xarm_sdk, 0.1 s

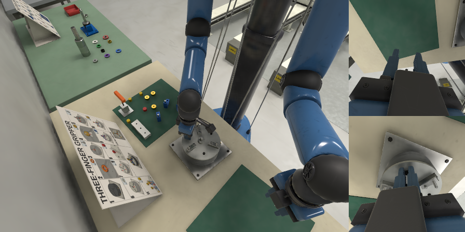R 453 72 92, 0 0 -100, -91 -40 0, 8. L 490 426 223, 0 0 -100, -48 -88 0, 35. Base. Camera 730 321 763, -37 -44 -82, -72 69 -5
right.set_servo_cartesian([452.7, 71.6, 91.7, 179.8, 0.1, -66.2])
right.set_gripper_position(77)
left.set_servo_cartesian([489.9, 426.0, 222.7, 179.9, -0.1, -28.8])
left.set_gripper_position(312)
base.move(0.0, 0.0, 0.0)

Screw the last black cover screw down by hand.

right.set_servo_cartesian([452.1, 72.2, 92.4, 179.8, 0.1, -93.2])
right.set_gripper_position(54)
left.set_servo_cartesian([489.6, 426.1, 223.0, 179.9, -0.1, -28.8])
base.move(0.0, -0.1, 0.0)
